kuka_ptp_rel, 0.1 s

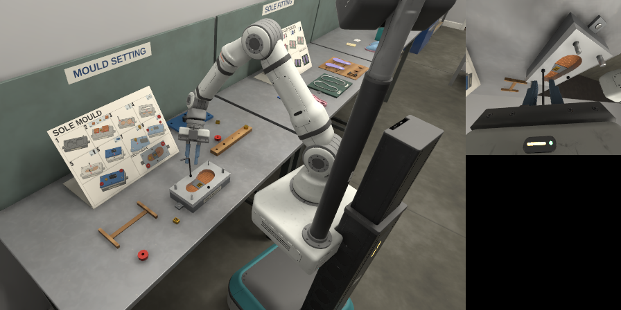R joints -19 36 111 42 61 -148, 428 263 101, -46 46 -76, -69 -73 -2, 22. Torso joints 478. Base. Camera -323 750 885, 56 -52 -64, -64 -77 6

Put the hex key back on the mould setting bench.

PTP_REL {A1 -0.26, A2 -1.95, A3 0.22, A4 -0.72, A5 0.11, A6 1.75}
